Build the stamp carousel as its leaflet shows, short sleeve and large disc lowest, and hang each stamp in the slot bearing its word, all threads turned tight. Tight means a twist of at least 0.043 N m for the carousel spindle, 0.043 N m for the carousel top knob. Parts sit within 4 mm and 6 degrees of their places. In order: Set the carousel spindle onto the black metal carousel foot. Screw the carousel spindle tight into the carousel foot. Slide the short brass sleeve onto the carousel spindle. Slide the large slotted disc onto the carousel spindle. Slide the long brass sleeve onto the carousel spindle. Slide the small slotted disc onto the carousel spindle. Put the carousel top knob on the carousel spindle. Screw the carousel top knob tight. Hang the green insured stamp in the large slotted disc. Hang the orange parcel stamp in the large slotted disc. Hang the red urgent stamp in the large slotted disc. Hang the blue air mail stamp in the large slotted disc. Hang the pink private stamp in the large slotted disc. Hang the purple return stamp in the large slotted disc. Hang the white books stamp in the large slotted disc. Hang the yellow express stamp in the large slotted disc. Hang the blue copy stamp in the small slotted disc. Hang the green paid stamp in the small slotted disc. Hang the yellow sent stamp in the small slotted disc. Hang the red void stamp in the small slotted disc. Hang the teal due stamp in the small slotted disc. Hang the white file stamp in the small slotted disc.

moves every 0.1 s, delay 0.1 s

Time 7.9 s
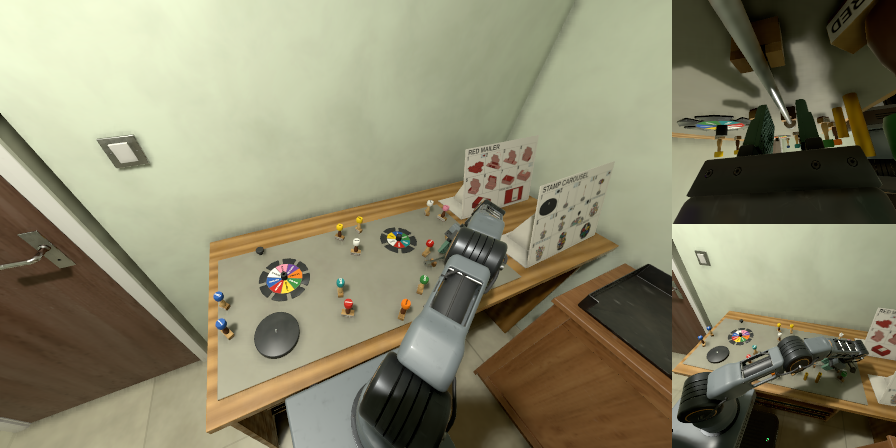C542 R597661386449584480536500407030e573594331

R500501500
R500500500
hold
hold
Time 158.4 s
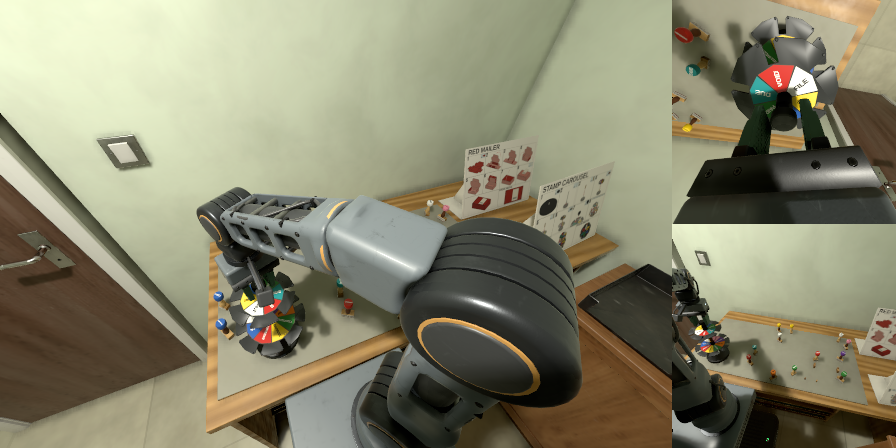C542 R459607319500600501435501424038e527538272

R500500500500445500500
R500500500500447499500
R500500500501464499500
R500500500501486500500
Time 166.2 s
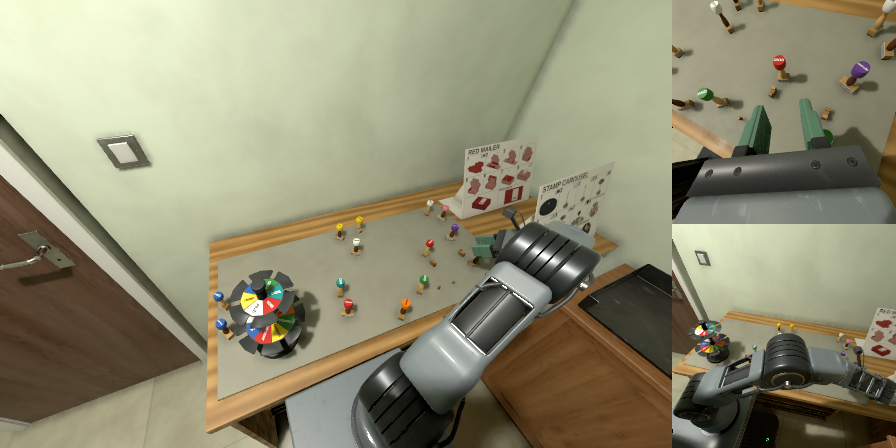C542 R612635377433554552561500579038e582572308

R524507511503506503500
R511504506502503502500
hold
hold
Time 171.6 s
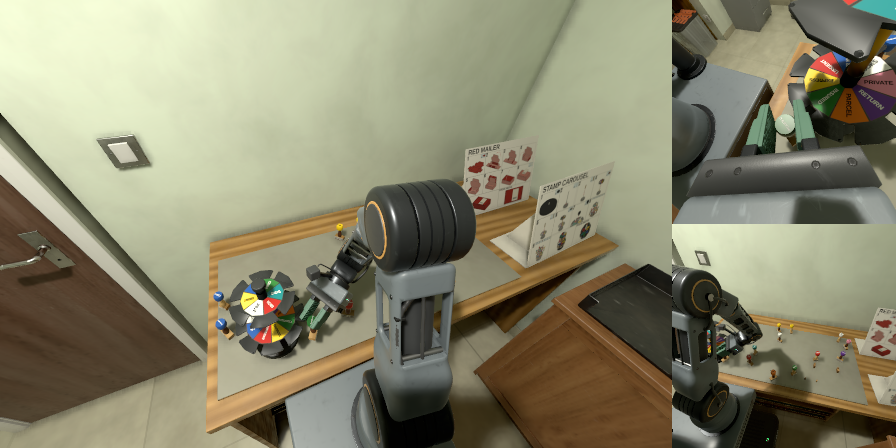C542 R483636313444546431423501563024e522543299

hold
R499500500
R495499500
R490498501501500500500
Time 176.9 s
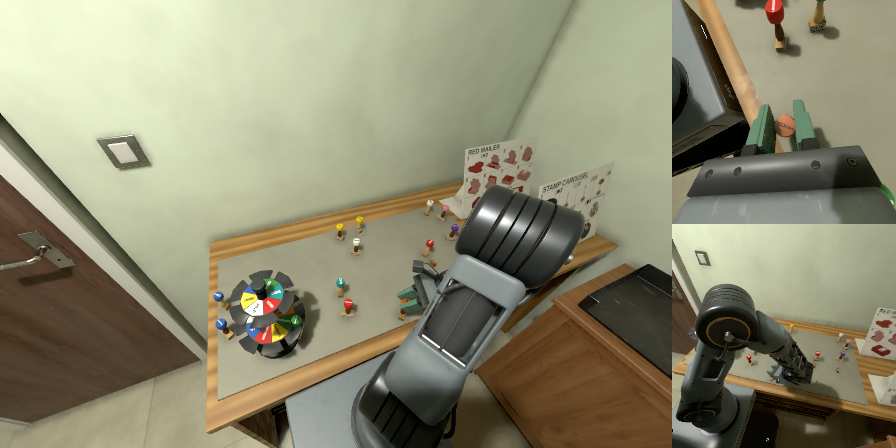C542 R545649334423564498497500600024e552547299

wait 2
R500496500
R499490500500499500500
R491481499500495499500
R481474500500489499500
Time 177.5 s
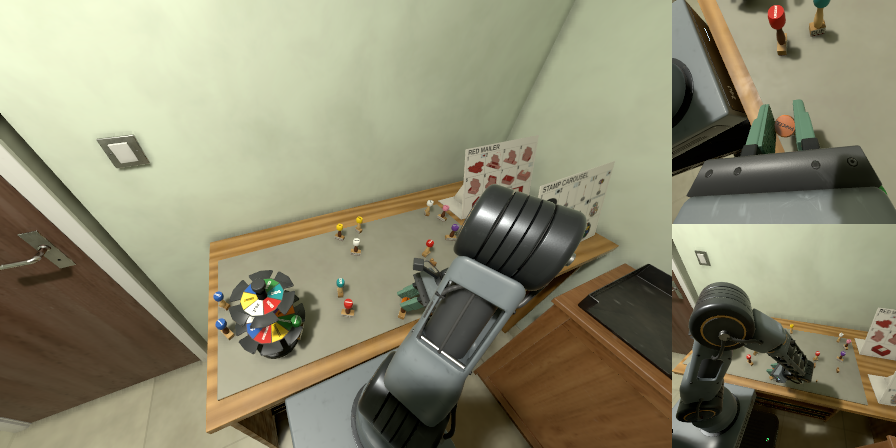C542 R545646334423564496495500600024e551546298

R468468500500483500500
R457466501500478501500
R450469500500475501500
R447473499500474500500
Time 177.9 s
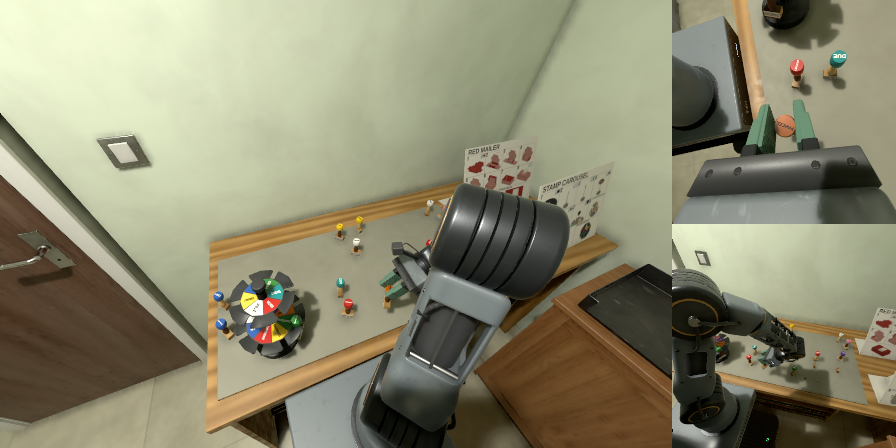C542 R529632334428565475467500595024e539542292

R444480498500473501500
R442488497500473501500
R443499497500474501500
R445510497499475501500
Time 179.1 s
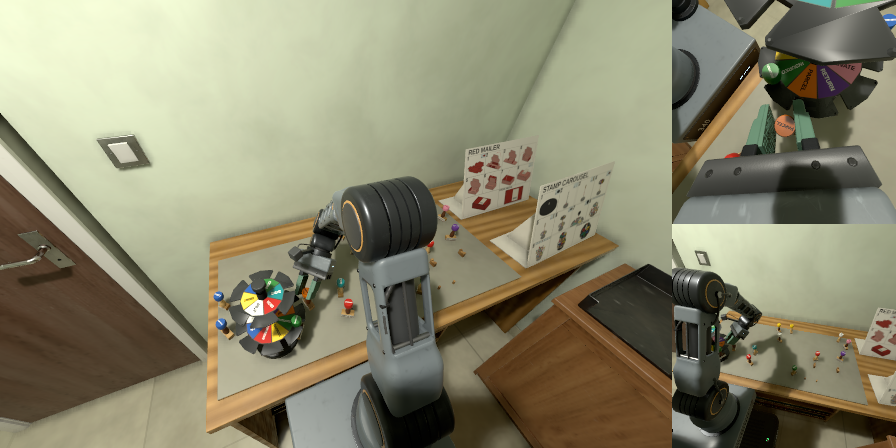C542 R479636331469565430409500541024e516547306

R496500497
R491500494
R487500492
R486500491
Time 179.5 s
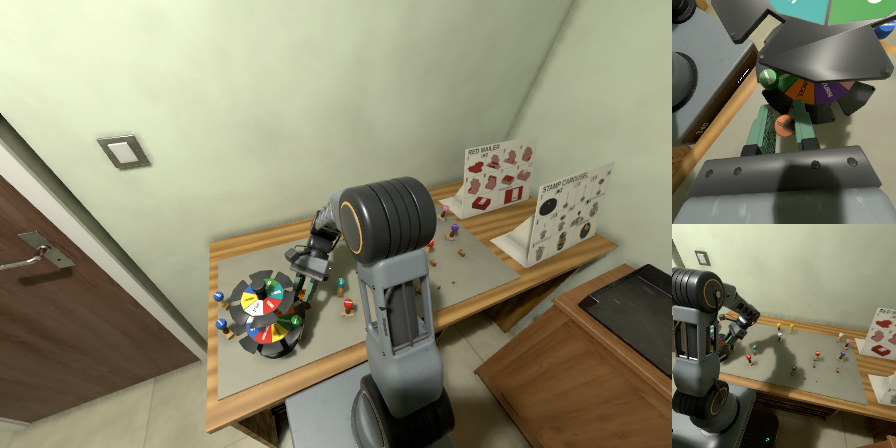C542 R476636330469565430409500541024e515547306

R488501491499500501500
R490502492
R494504496
R498504499500501500514
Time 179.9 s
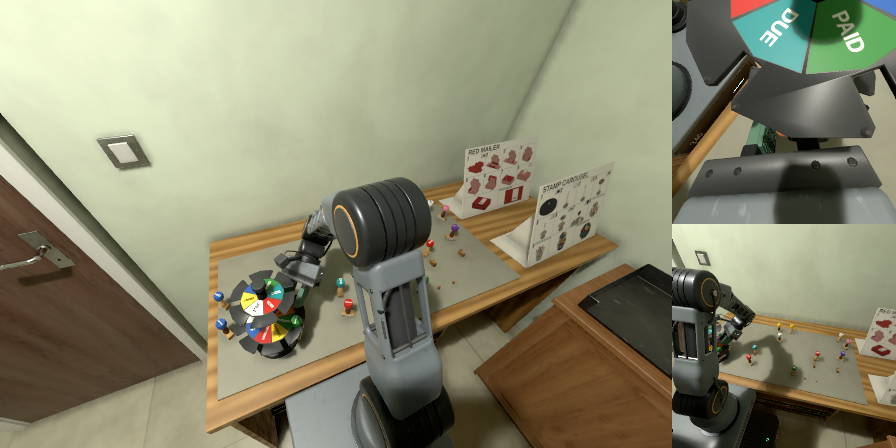C542 R471637326469564430409500541024e513547304

R500503500
R500501500500500500500
hold
hold
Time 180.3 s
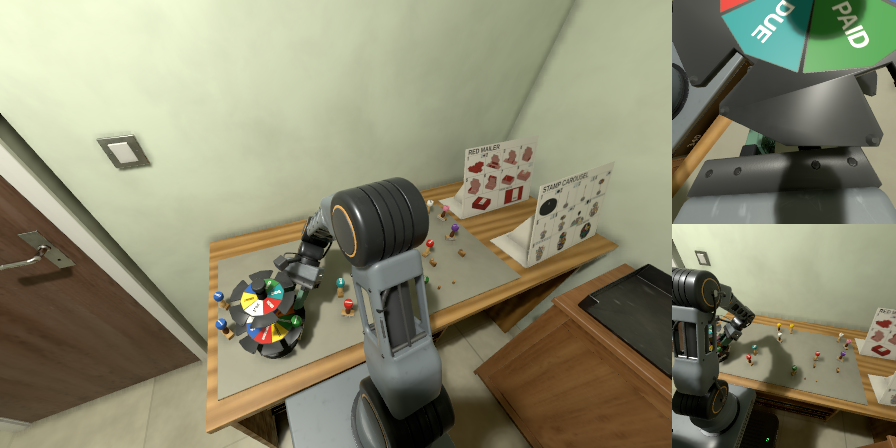C542 R471638326468564430409500541030e513547305

hold
hold
hold
R502497504
R505493508
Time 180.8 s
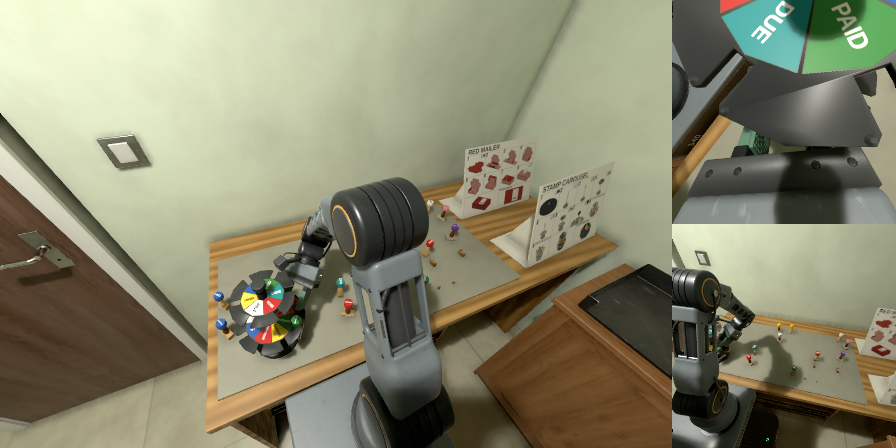C542 R471638326468564430409500541038e513547305

R514490512501500499500
R524489514503499498500
R539495512505498498500
R552502508506498497500
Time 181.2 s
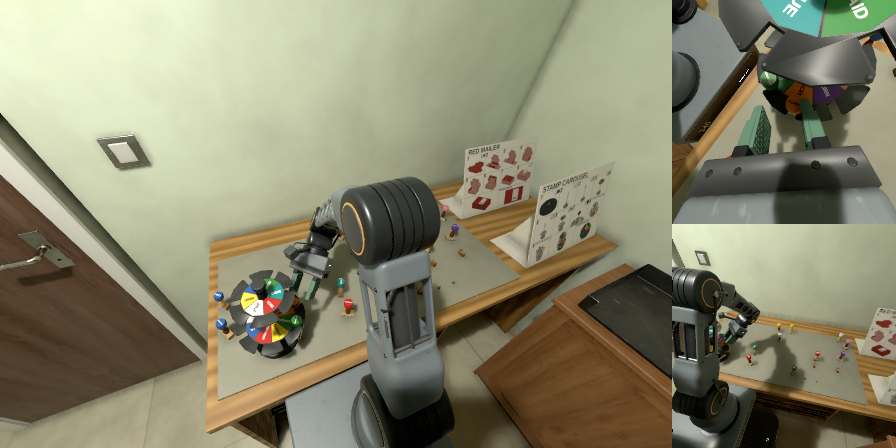C542 R479634331470567432409500540038e516546304

R558510504507498497500
R557514502508498497500
R545513501506498497500
R529509501504499497500
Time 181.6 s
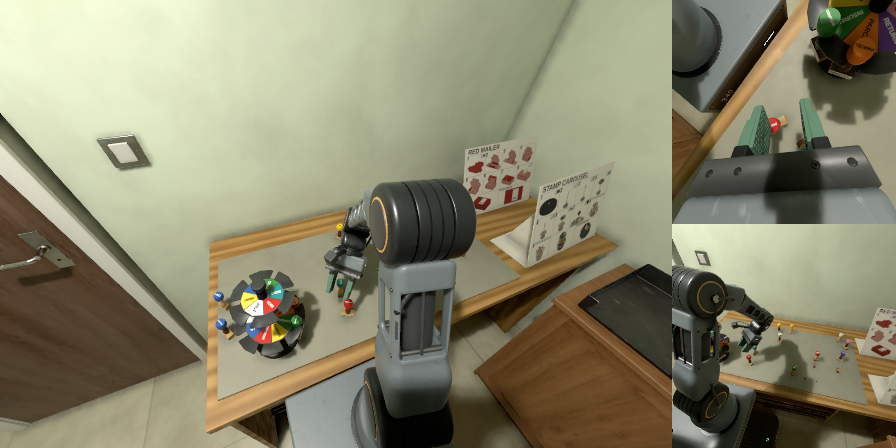C542 R503638333474574439408499538038e523544301

R514505501502499498500
R504502500501499499500
hold
hold
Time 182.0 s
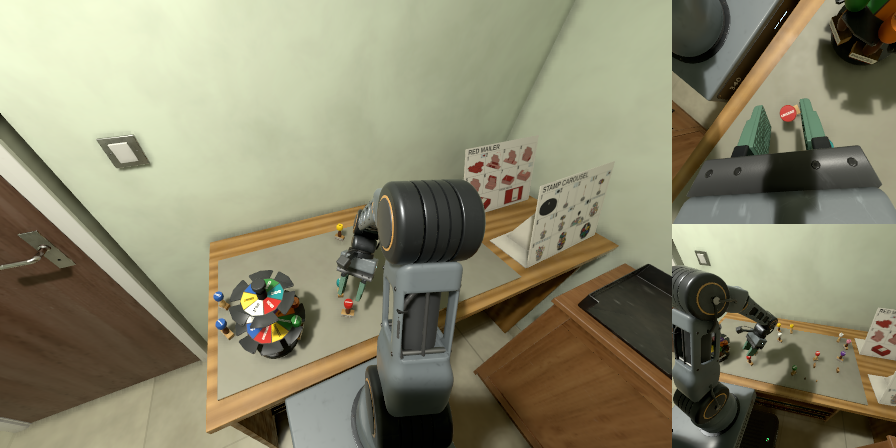C542 R509640334476577440407500537038e526544301

R498506497
R497512494
R497517494
R497519495
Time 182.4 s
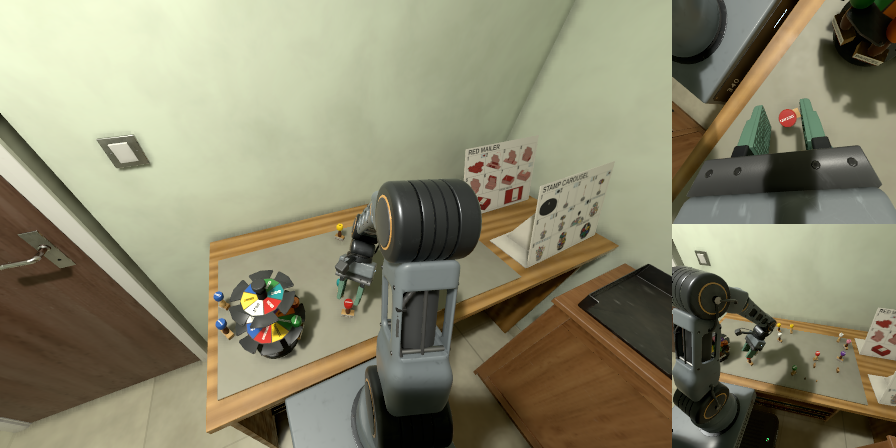C542 R508643332476577440407500537038e525544302

R498516497
R499510498
R500505499
hold
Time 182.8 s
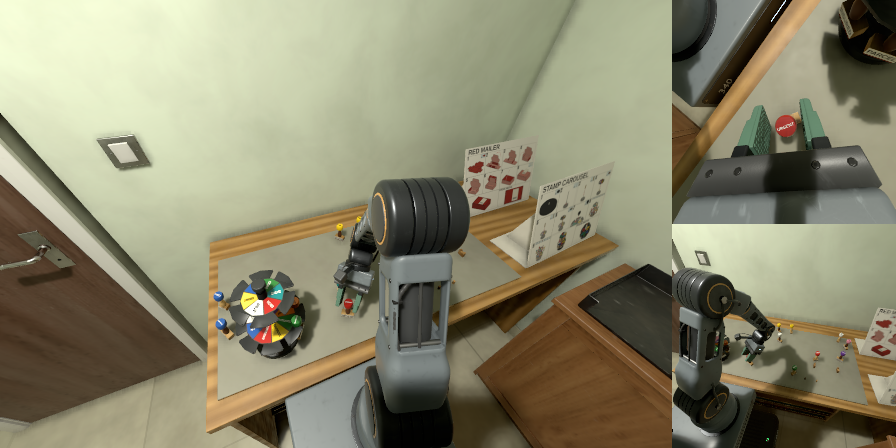C542 R507649331476577440407500537038e525546306

hold
R500500500500500500462
hold
hold
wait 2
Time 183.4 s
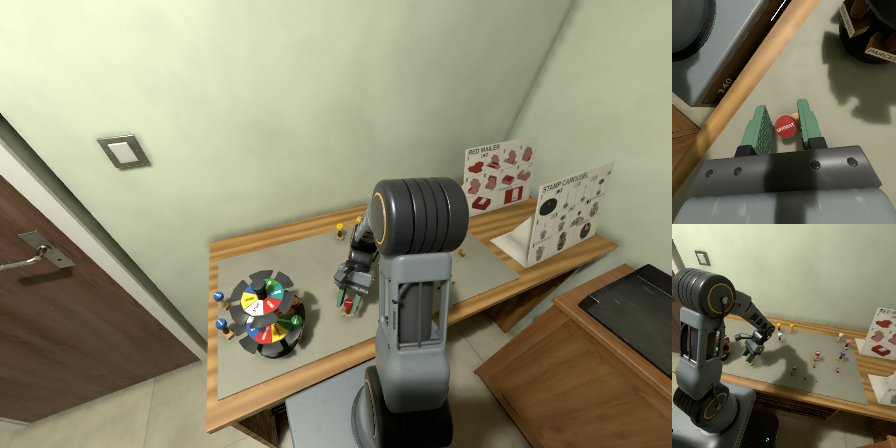C542 R507650331476577440407500537029e524546306

hold
hold
hold
R500495501
R500491500500499500500
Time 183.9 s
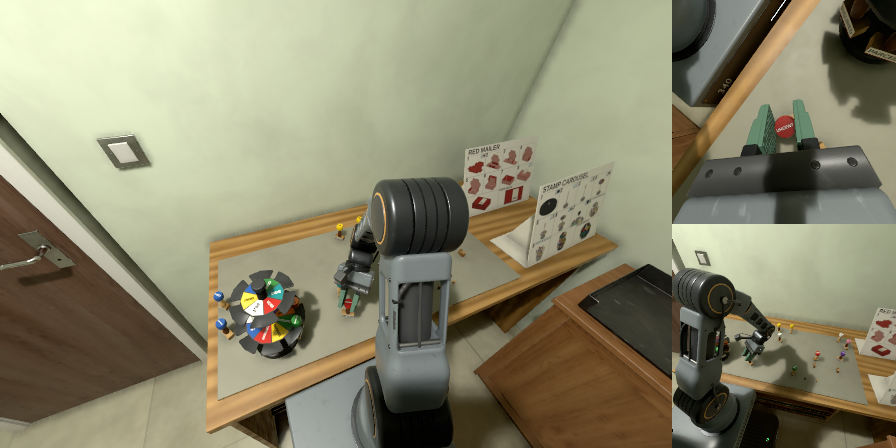C542 R507650331476577440407500537024e525546306

R501486497500494500500
R502483494500487500500
R503483490501478500500
R503485487502470500500
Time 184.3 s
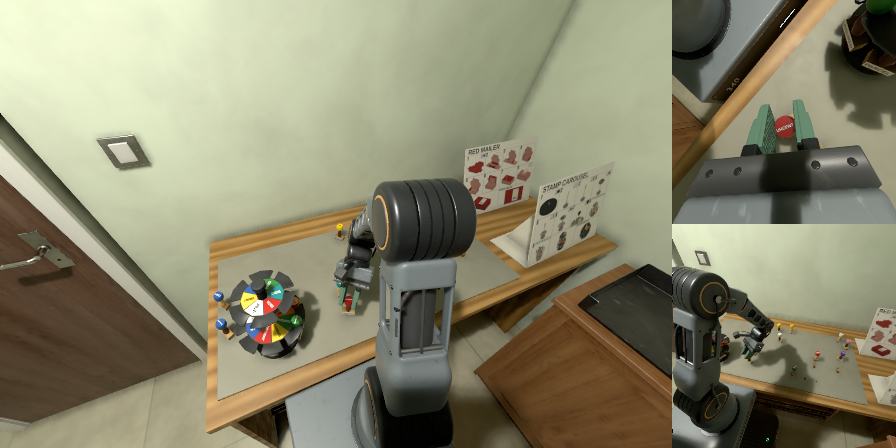C542 R508644330482577439404500528024e524544302

R504486485502467499500
R504487485502466499500
R504487485501465500500
R503487486501466501500
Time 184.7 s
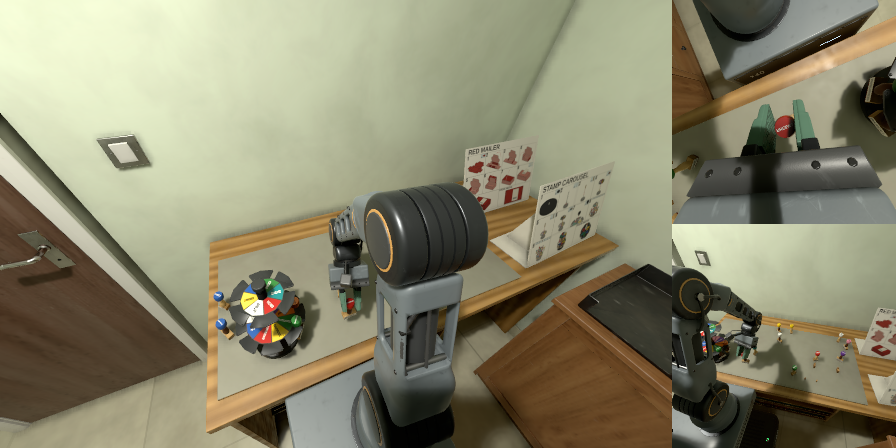C542 R509638323513579440402500479024e521541293

R503486487502466501500
R503486486502466501500
R502487486501466501500
R501487487501466501500
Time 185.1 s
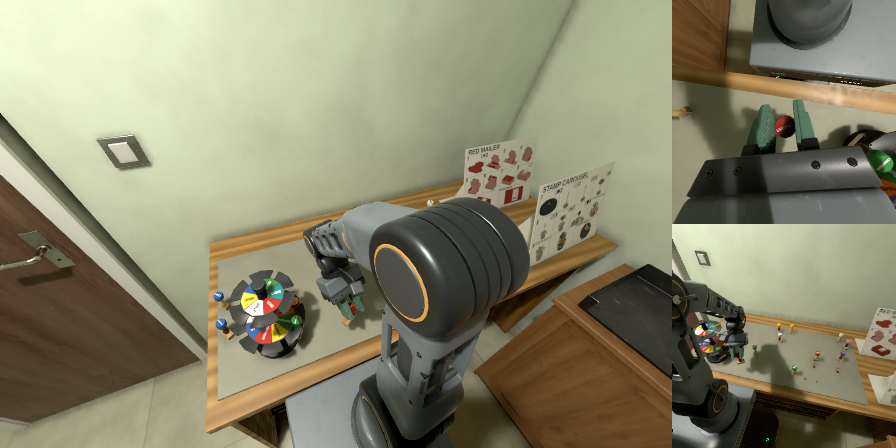C542 R511632317540581457426500432024e523539280

R499488487501466501500
R496490484500466501500
R486495476500466500500
R475501469500466500500
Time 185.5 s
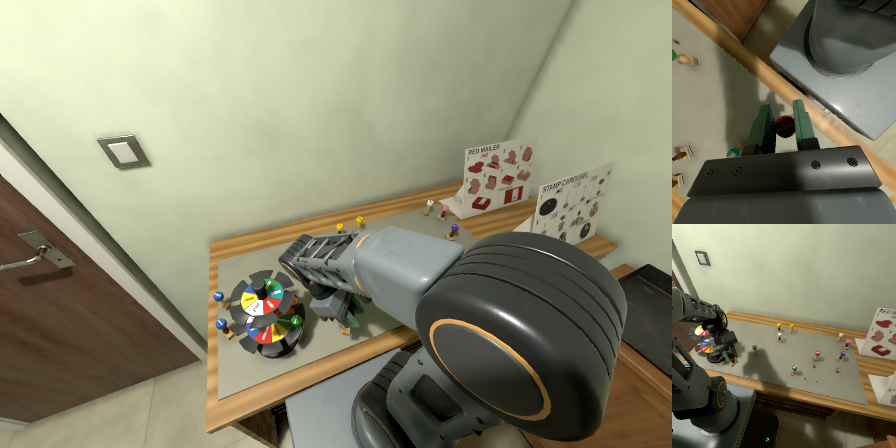C542 R510626311555582484471500404024e532538268

R467505463499466499500
R462508460499467498500
R457510464500467498500
R453511472500467498500
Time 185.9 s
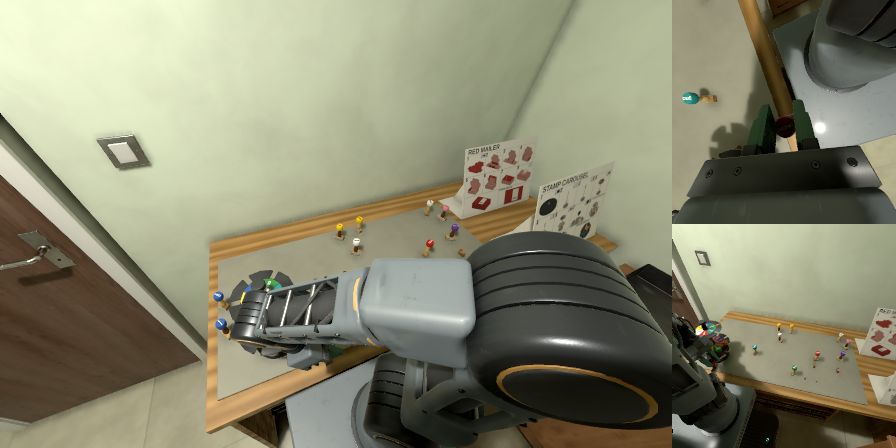C542 R497628295557581515524501403024e535539270

R449512489500467498500
R445512505501467498500
R444512514502467499500
R446511517502469499500
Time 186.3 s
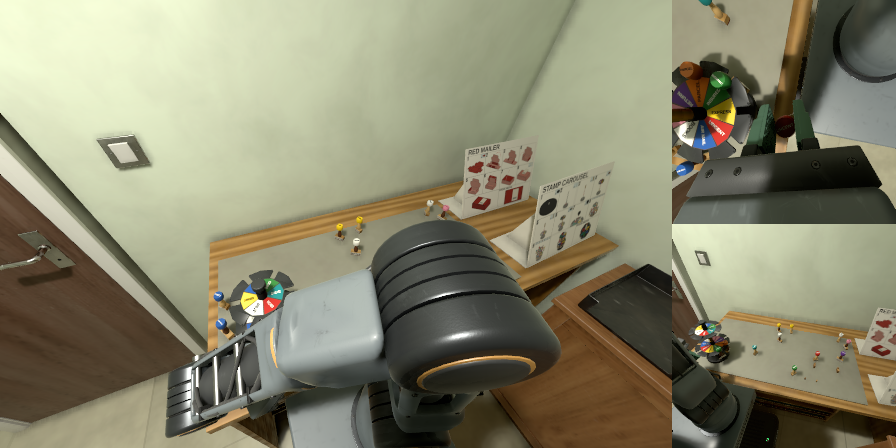C542 R475633289546578543569499428024e517539271

R458508514502477500500
R472506510501485500500
R487503506500492500500
R496501503
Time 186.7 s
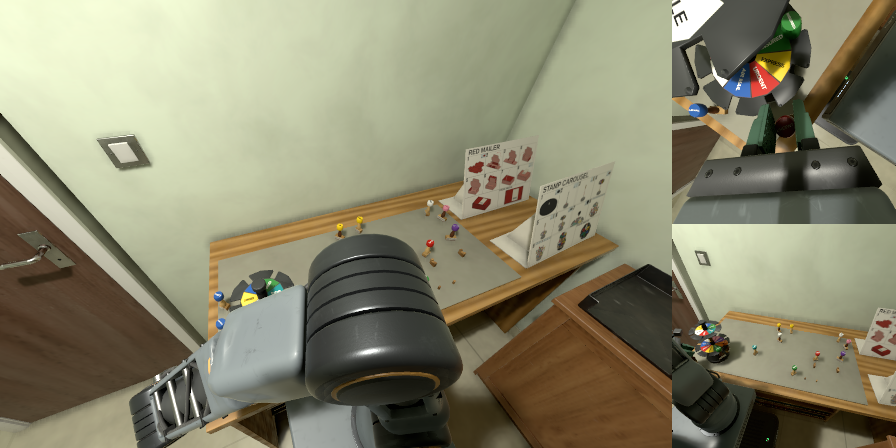C542 R457636295528576558590499457024e506541270

hold
hold
R501501505
R503501511500501501500
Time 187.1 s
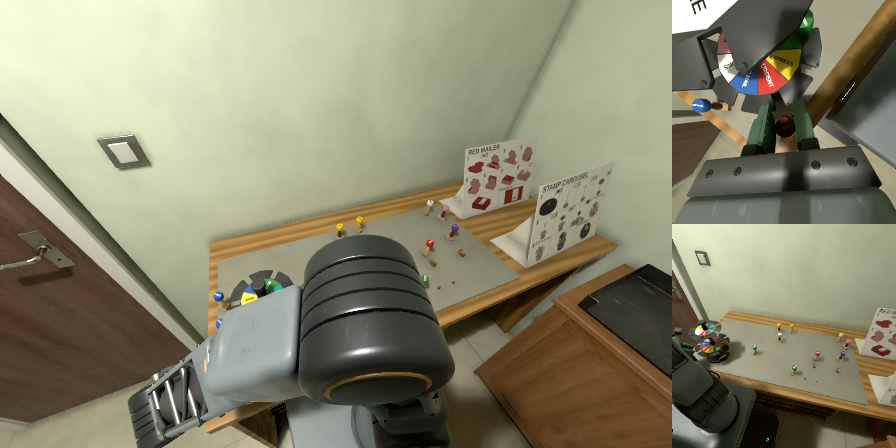C542 R456637296527577559591500459024e506541270

R504501516
R503501518
R503501517
R503501514
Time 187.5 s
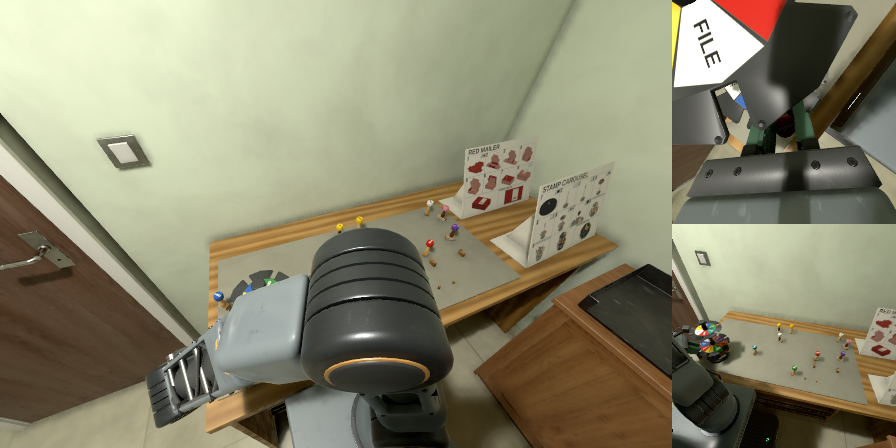C542 R457637303526577558591500458024e507541272

R501503509
R500504503501500500514
R500503500
hold
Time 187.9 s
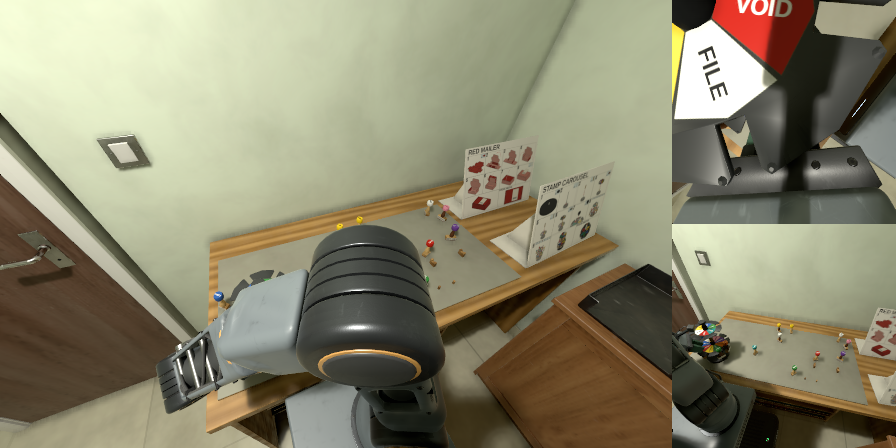C542 R458638306526576559591501458024e506541273

hold
hold
hold
hold
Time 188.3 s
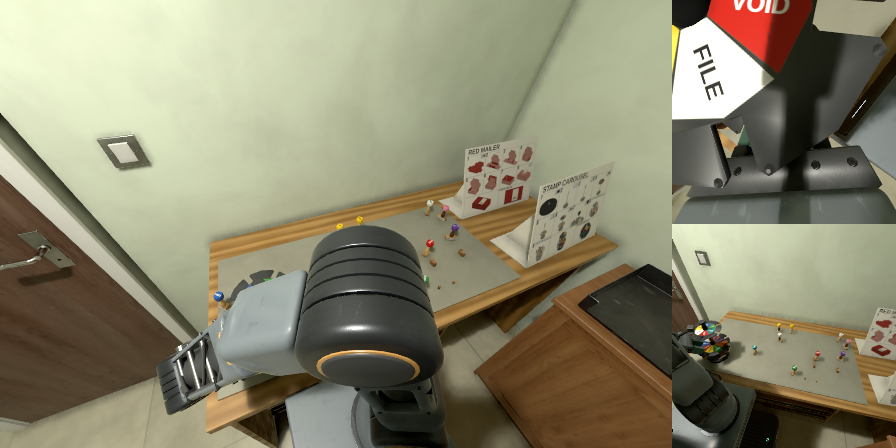C542 R458639306526576559591501459038e506541273

hold
R499497498
R497493495499500499500
R492488491
R485485490500499500500
R474486495
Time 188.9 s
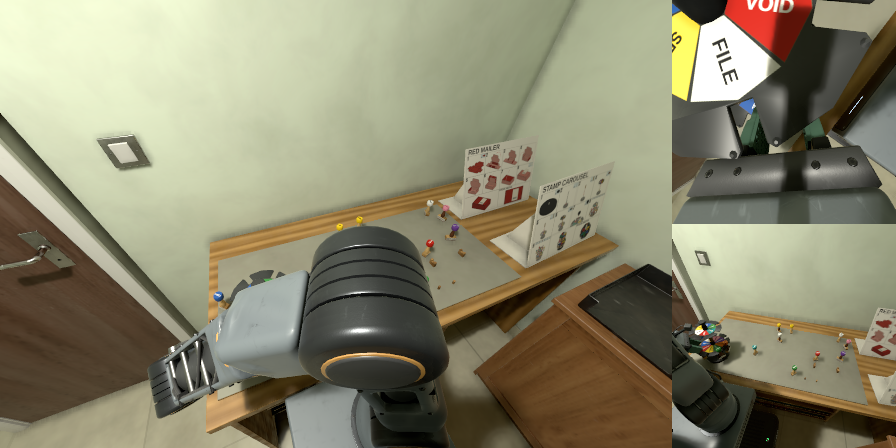C542 R456636303527577558591499459038e506541272

R464491503500499500500
R458499515
R457507525500499500500
R459513530
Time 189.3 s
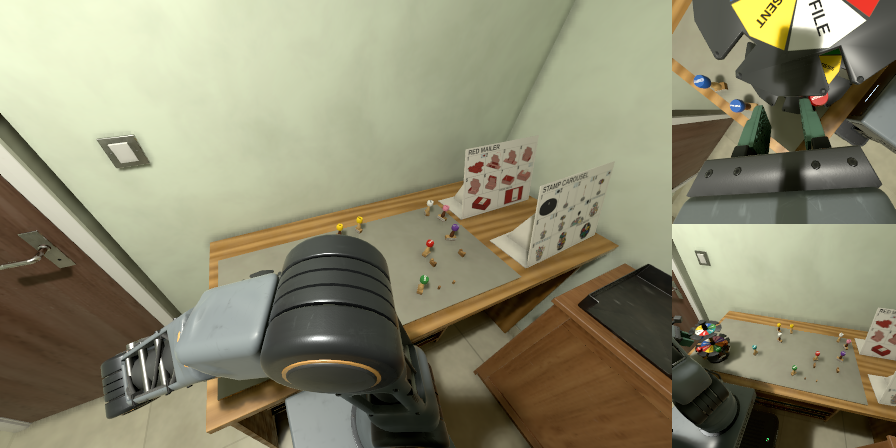C542 R441632305526577559592499460038e498544273

R465517530500498501500
R475515524
R485511516
R493506508
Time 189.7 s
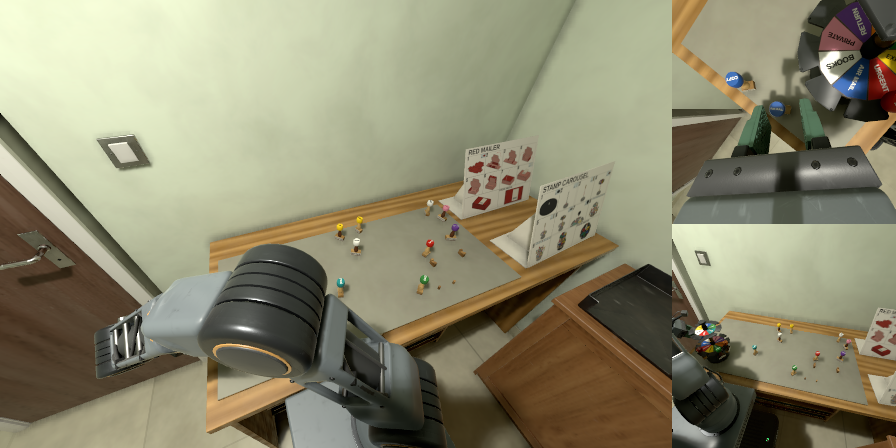C542 R426638316525577559592499462038e484552278

R499502503500499500500
hold
hold
R501506504
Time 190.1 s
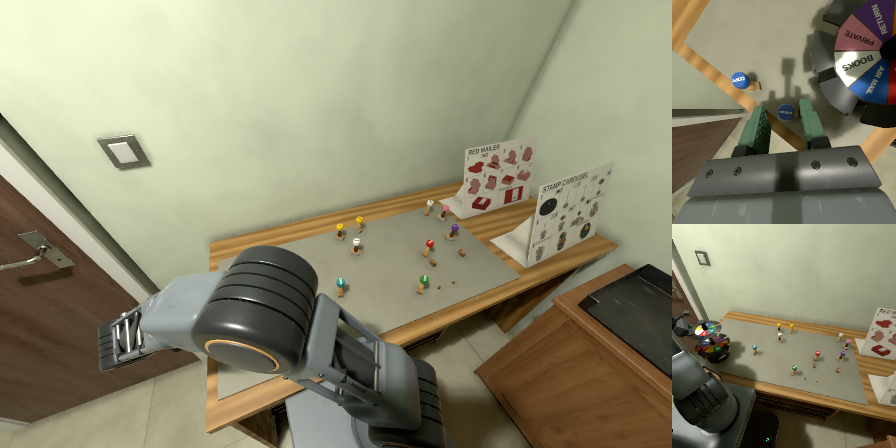C542 R424640319524577559593499462038e482553279

R503512508501500501500
R503517509
R503519507
R502516504
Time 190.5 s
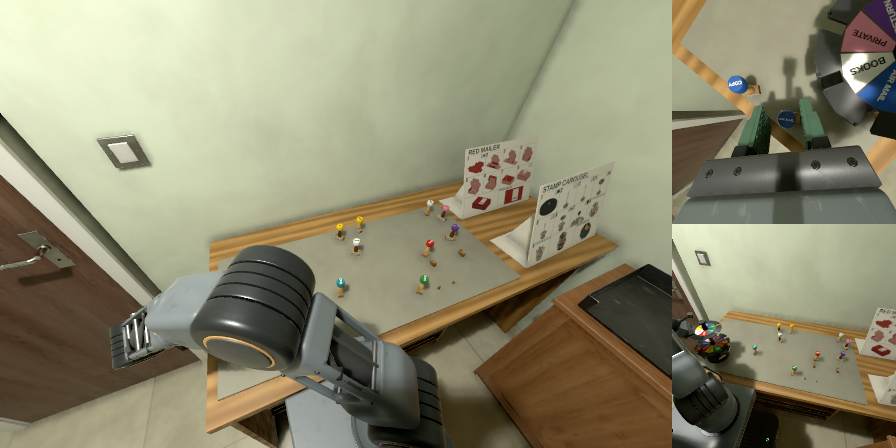C542 R425644321524577560593501462038e480555280

R501511501
R500505500
hold
hold
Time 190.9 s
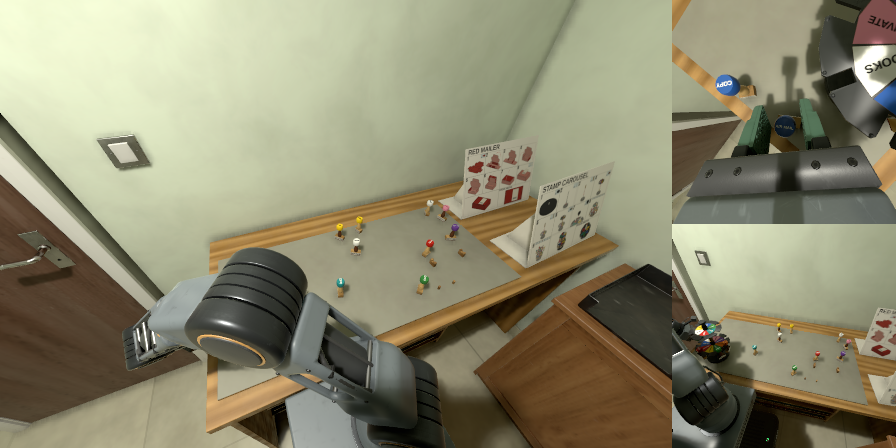C542 R426650322524577560593501462038e478557281

R500500500500500500462
hold
hold
hold
hold
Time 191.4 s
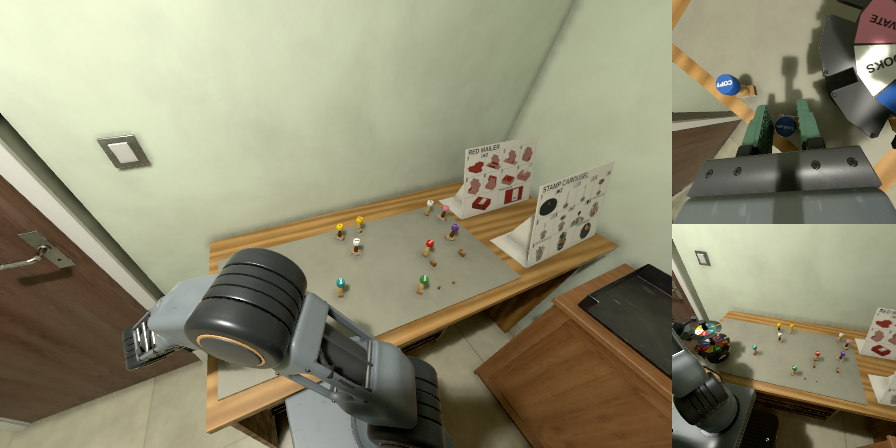C542 R426650322524577560593501462027e478557281

hold
hold
hold
R500495499
R501489497500501499500
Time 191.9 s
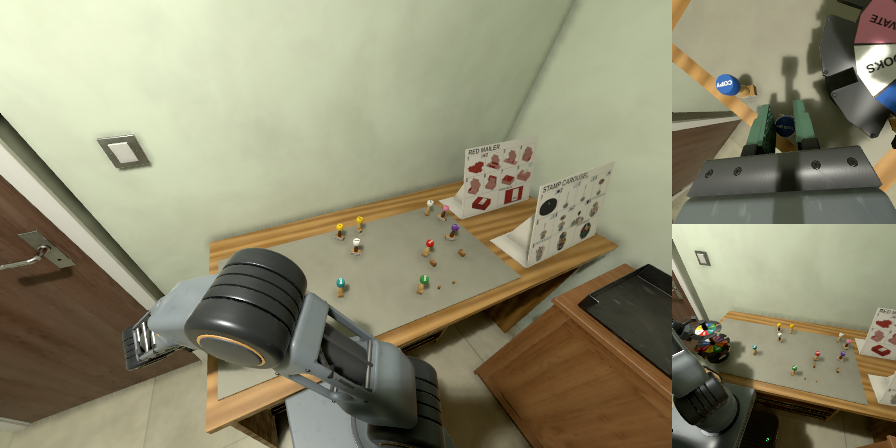C542 R426649322524577560593501462024e478557281

R503480491500504499500
R507473483500508500500
R518476473500514500500
R529484467500517500500
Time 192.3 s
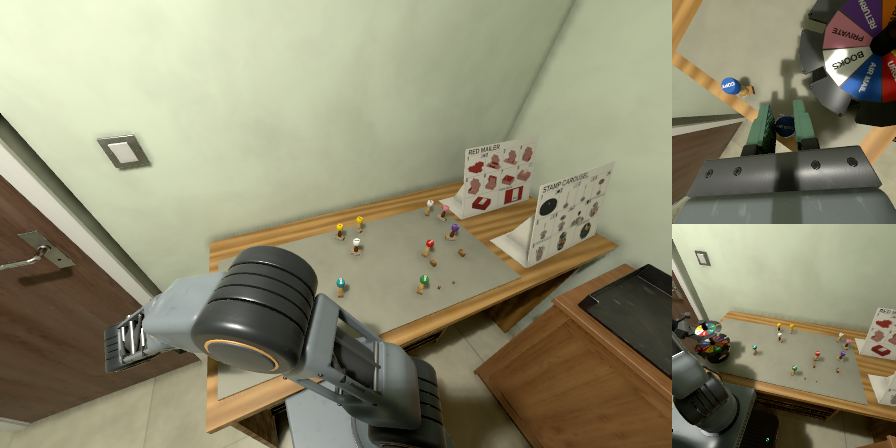C542 R428640317529576557589500454024e482554279

R529492473499515500500
R523497482499511500500
R513499491500506499500
R505500497500502499500
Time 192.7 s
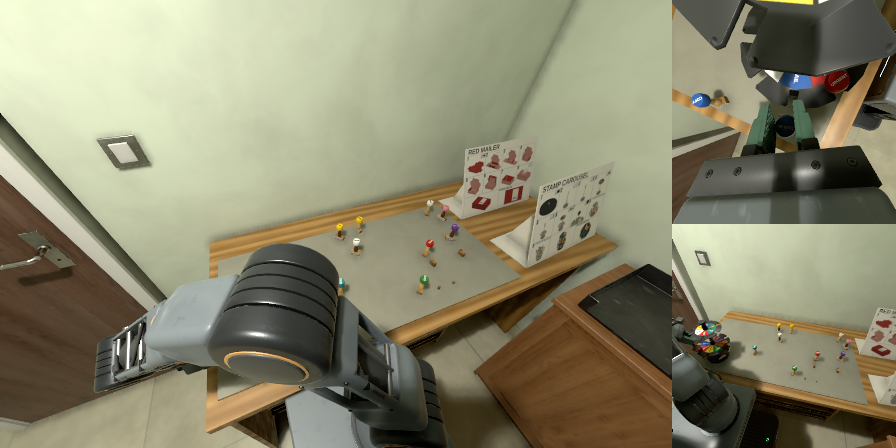C542 R439637306540577550578500438024e488549275

hold
hold
R503500504
R507500508500501501500
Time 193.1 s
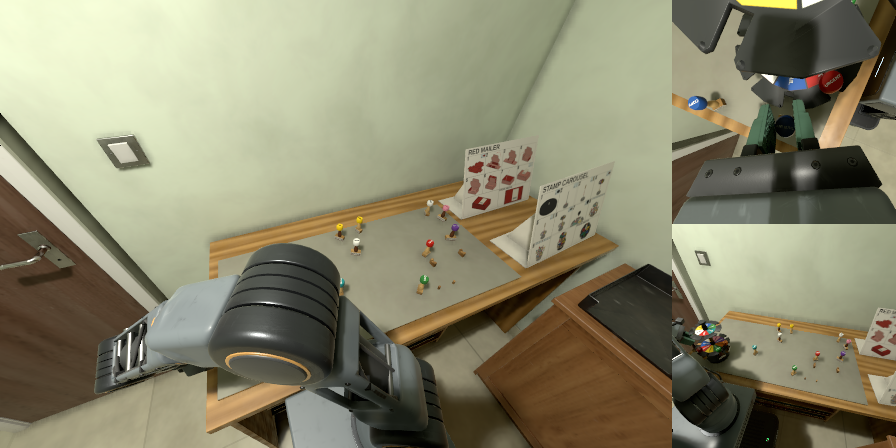C542 R440637306541576550578500437024e488549275

R511500510
R513500510
R513501510500502500500
R511500510500504500500
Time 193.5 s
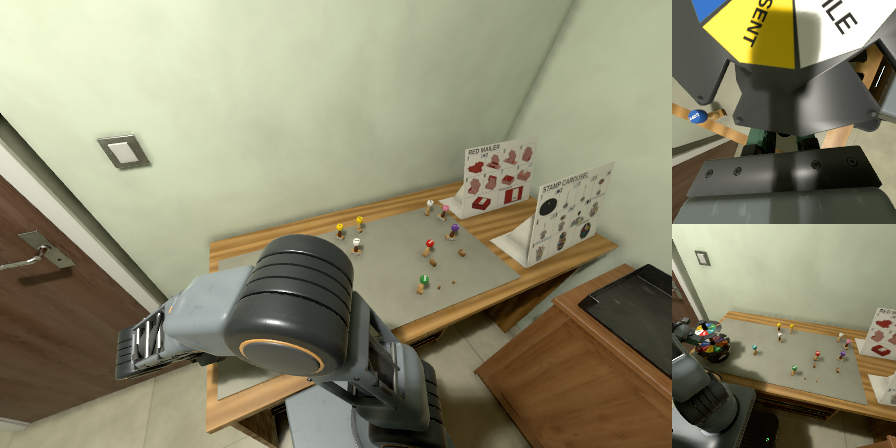C542 R445637311540577549577500436024e491547277

R505501509500509499500
R500501508500513499500
R498502508500515500500
R498501507500516500500
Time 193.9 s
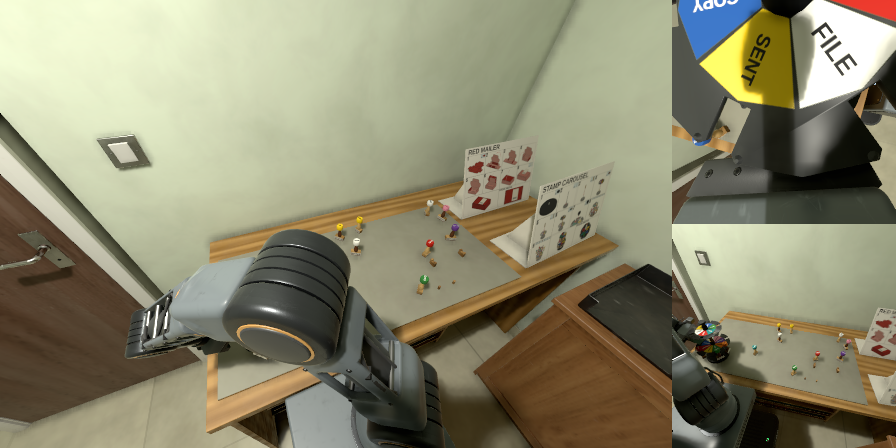C542 R447637314548577542566500425024e490548279

R498500507500516500500
R498500508500516500500
R499500508500516500500
R500500508500516501500
